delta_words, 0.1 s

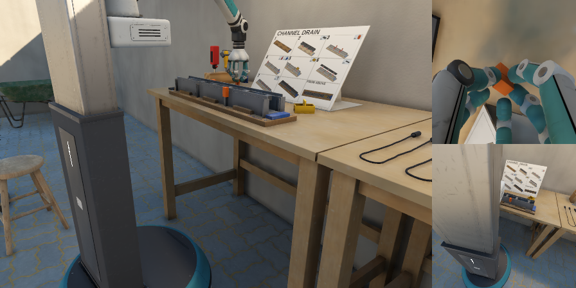R 115 183 1508, 0 100 0, 100 0 5, 22, tips 0 -19 146, 19 -6 147, 6 12 149, -14 19 147, -23 -8 147. Base. Camera 1100, 0 34 94, 100 1 0

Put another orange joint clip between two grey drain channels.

R left 15 up 36 near 18 ccw 6 close 14t500505498i500500500m498493497r500500500l499500500
